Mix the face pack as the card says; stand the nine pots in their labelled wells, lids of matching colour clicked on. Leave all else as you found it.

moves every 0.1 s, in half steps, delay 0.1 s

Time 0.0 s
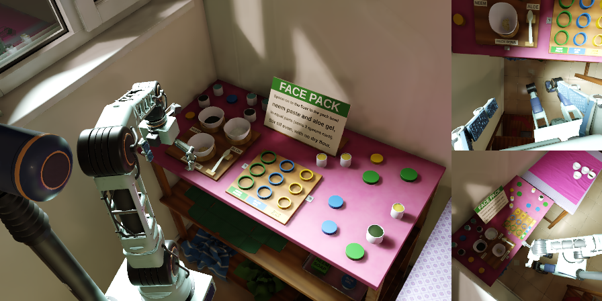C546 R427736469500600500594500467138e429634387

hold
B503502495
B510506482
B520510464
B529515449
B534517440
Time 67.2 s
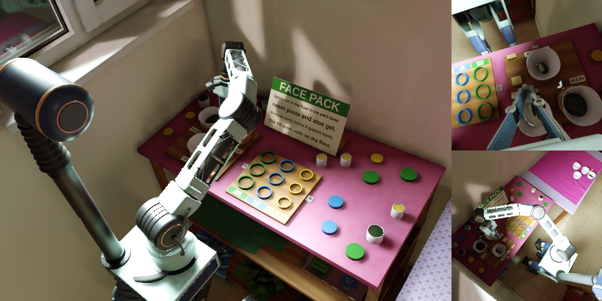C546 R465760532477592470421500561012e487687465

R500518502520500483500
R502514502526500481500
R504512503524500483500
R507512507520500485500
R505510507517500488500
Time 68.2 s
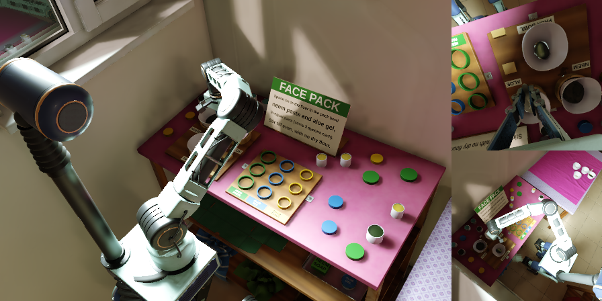C546 R466767533504600505421500561012e488670450

R495490491526500481500
R491486489522498483500
R488486485518500486500
R483486480513500490500
R483488476509500493500
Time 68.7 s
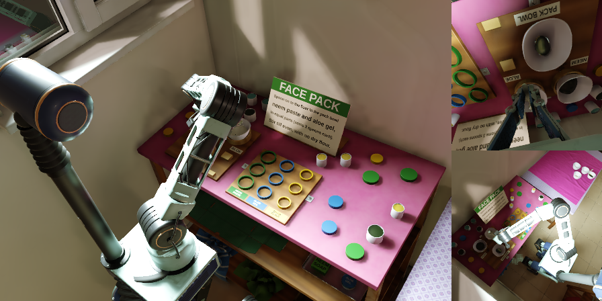C546 R464764531521594527421500561012e479656440

R490492483
R495498495
hold
hold
hold
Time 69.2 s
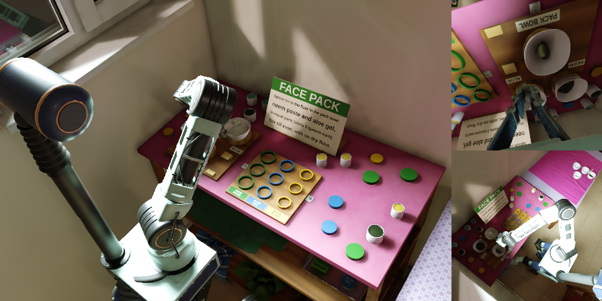C546 R461763527524592531421500561012e475652437

hold
hold
hold
hold
hold
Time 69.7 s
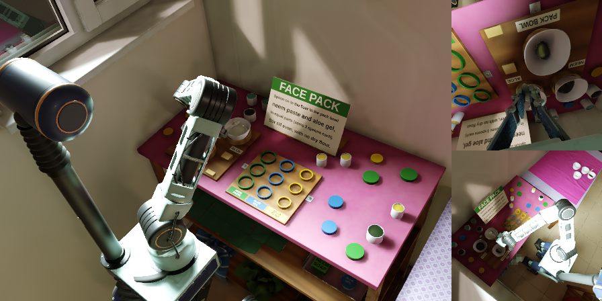C546 R461763527524592531421500561012e475652437

hold
hold
hold
hold
hold
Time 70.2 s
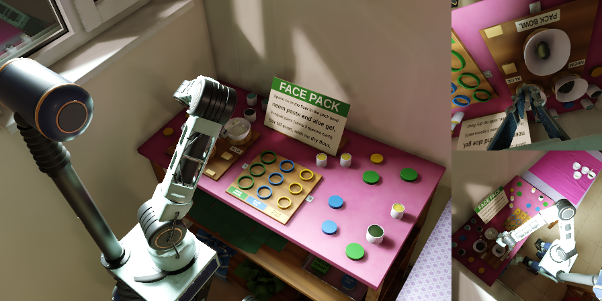C546 R461763527524592531421500561012e475652437

hold
hold
hold
hold
hold
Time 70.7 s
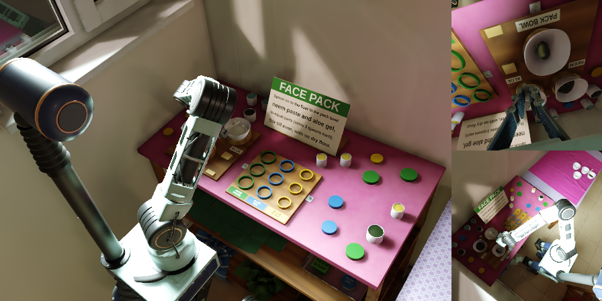C546 R461763527524592531421500561012e475652437

hold
hold
hold
hold
hold
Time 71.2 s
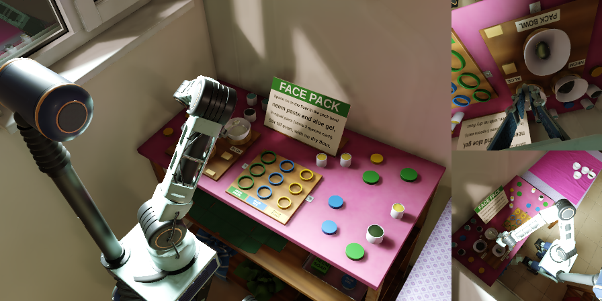C546 R461763527524592531421500561012e475652437

hold
hold
R496500499e506504499
R478498489498500502500
R457496479494500503500
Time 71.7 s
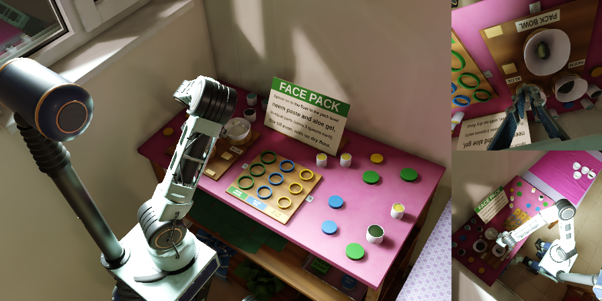C546 R461762527524592531421500561012e475652437

R434492470493500505500
R416490462491500507500
R410490457489500509500
R408490458489500509500e485494508
R416490462485500510500e494502513
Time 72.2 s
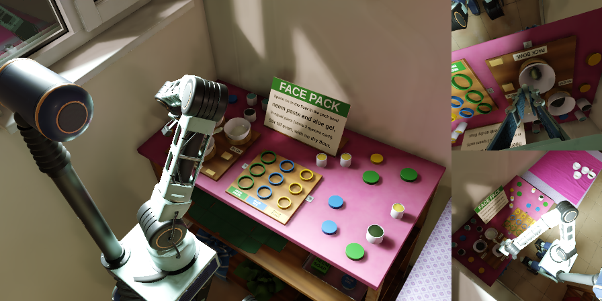C546 R443760518519595525421500561012e470649437

R429492469481500512500e505512520
R456492484478500519500
R482490498473500522500
R501490506471500524500
R506494511471500524500
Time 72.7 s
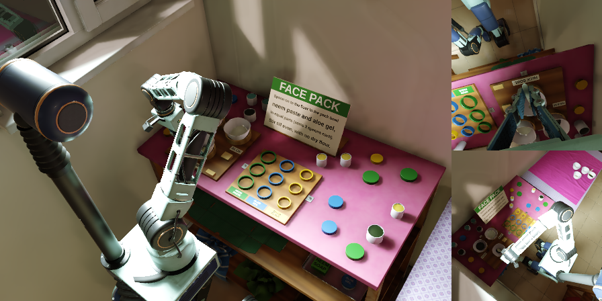C546 R428757512506600507421500561012e473653442

R510496513471500522500
R512496517471500522500
R512498519473500522500
R514502518473500522500
R514510518472500520500
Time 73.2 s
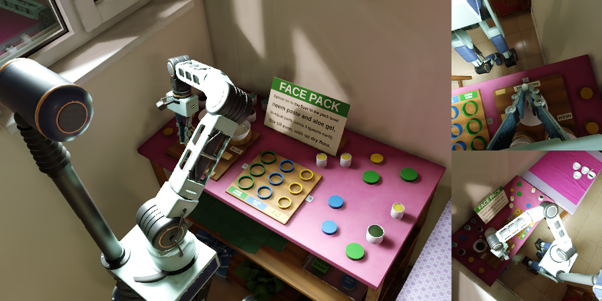C546 R430756515486597482421500561012e483669454

R514514518472500520500
R514516518476500519500
R512514517480500517500
R507510509487500510500
hold
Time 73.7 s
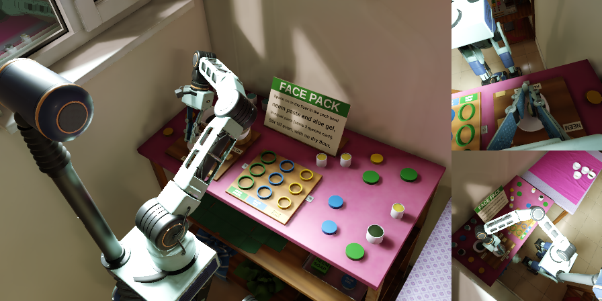C546 R434759521467584457421499561012e484687467

hold
hold
hold
hold
hold
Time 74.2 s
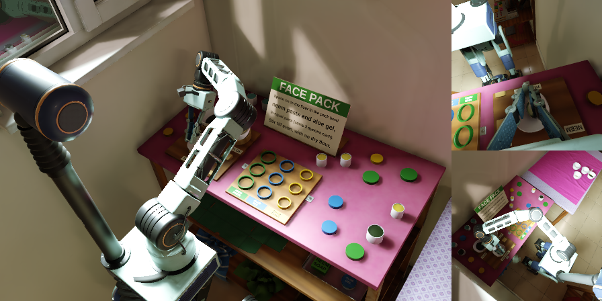C546 R434760521466583456421500561012e484688468

hold
hold
hold
hold
hold
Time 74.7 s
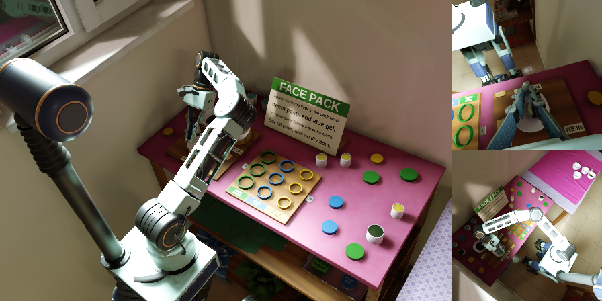C546 R434760521466583456421500561012e484688468

hold
hold
hold
hold
hold
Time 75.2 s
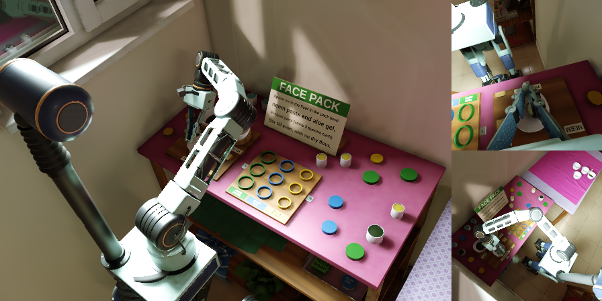C546 R434760521466583456421500561012e484688468

hold
hold
hold
hold
hold
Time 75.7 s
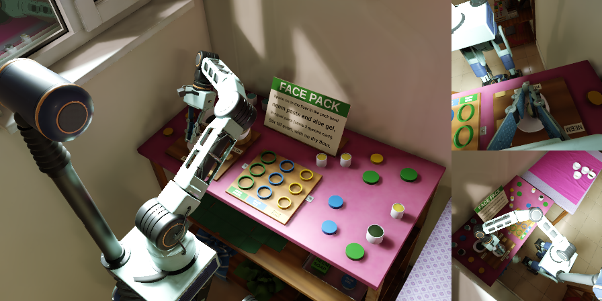C546 R434760521466583456421500561012e484688468

hold
hold
hold
R500498498
R499494494
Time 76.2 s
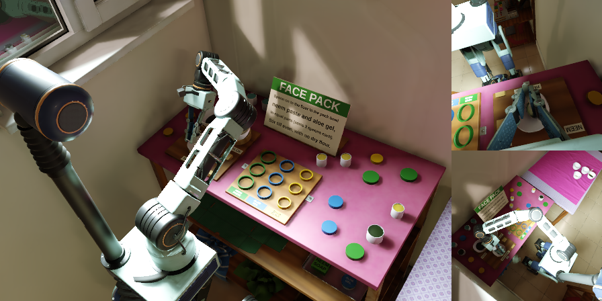C546 R434760521466583456421500561012e484688468

R497494490
R495498491
R493498489502502498500
R491494489
R491490489506500497500
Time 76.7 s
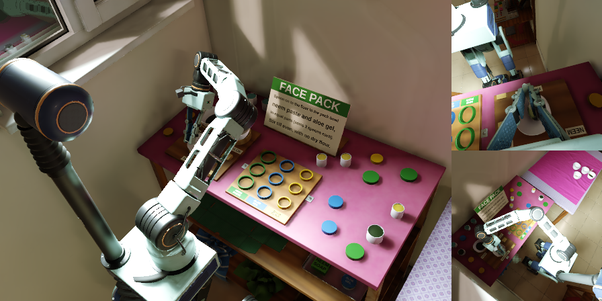C546 R433759519466583456421500561012e485686467

R493488491507498495500
R491486489511500491500e503470475
R490484487516500486500
R490482485520500483500
R492480487524500483500
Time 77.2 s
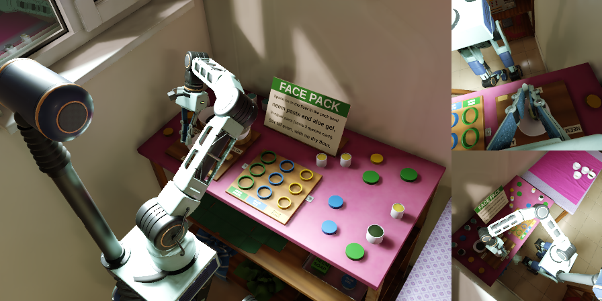C546 R431755516473589464421500561012e485678461

R495478493526500481500
R498478502527500478500
R507486535522500483500
R517492570515500488500
R524498594507500495500
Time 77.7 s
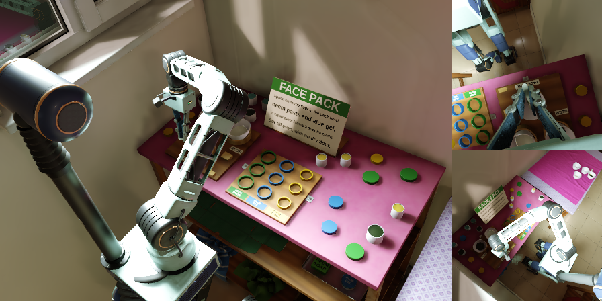C546 R430750517490599487421500561012e480663451

R527500601506500497500
R530506605
R527510601500500502500e473562574
R522520574489500509500e477574572
R518532542482500514500e480578563
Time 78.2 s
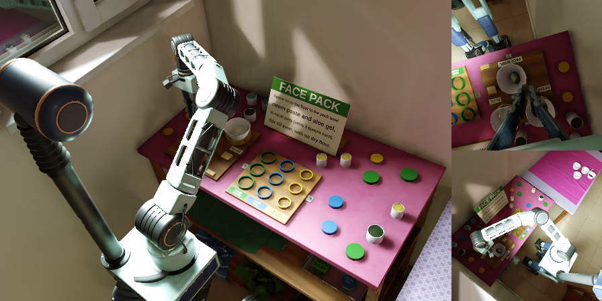C546 R437751543491599489421500561012e473675468

R513540523476500519500
R510540515472500520500
R505536509480500515500
R502530504
R502520502511500493500
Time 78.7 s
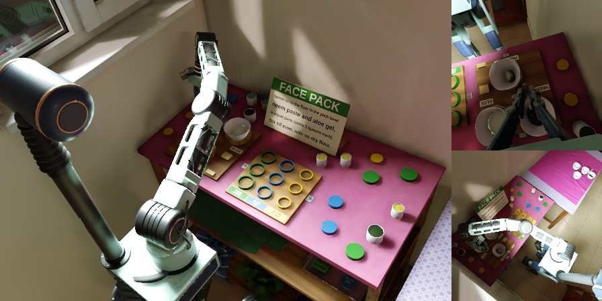C546 R440760551476592469421500561012e465697484

R504516503522500483500
R504514501526500481500
R502516504524500483500
R505512505518500486500
R505510505517500488500
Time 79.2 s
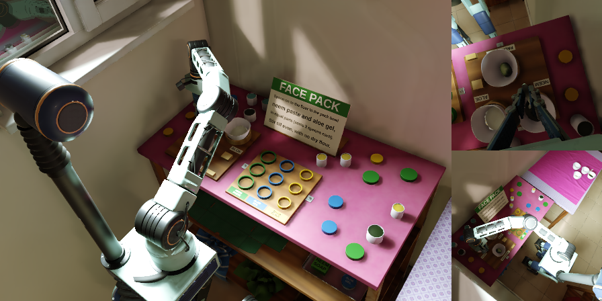C546 R441765551488598485421500561012e472688477

R502508504520500485500
R500504502522500483500e508460471
R500498500526500481500
R498496498526500481500
R497494494527500478500
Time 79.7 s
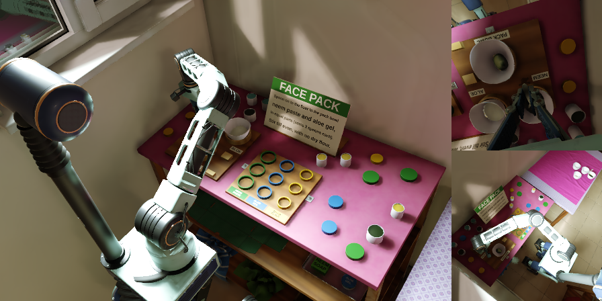C546 R442767552503600505421500561012e473677470

R495492493525500479500
R490488487522500483500
R486484484518498486500e480460472
R485484480515500488500
R483488478509500493500
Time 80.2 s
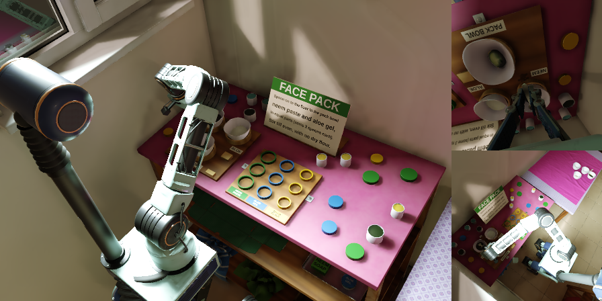C546 R439764549521594527421500561012e468664461

R488494485
R495498495
hold
hold
hold
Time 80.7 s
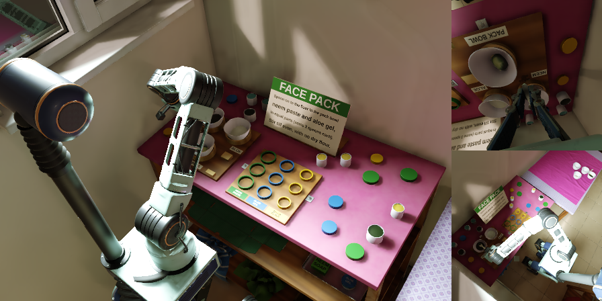C546 R437763546524592531421500561012e465660459

hold
hold
hold
hold
hold
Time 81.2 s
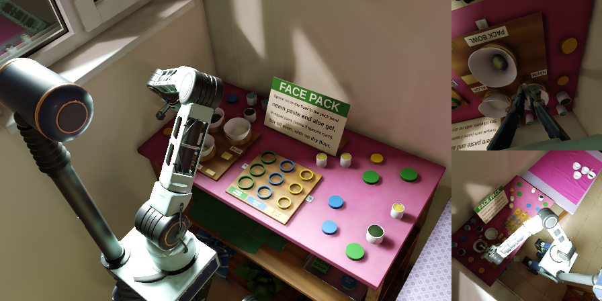C546 R437763546524592531421500561012e465660459

hold
hold
hold
hold
hold
